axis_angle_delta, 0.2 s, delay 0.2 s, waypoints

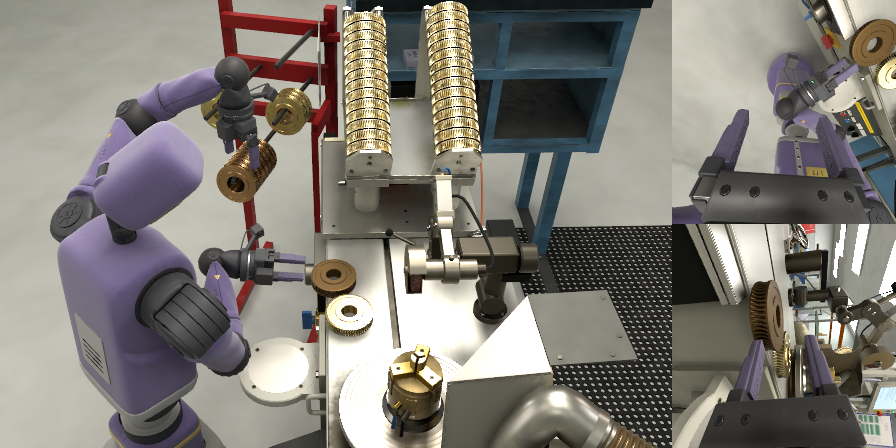R 382 -35 40, 71 -70 -12, 8 -9 99, 40. L 378 114 263, 0 0 -100, 0 -100 0, 68. Camera -289 -806 1027, 54 53 -65, 70 -72 -1

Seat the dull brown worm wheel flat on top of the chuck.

right position: 0.1 -0.1 -2.8; rotation: -0.74 -0.67 -0.01 6.9
left position: 0.0 0.0 0.0; rotation: 0.63 -0.77 0.00 0.1
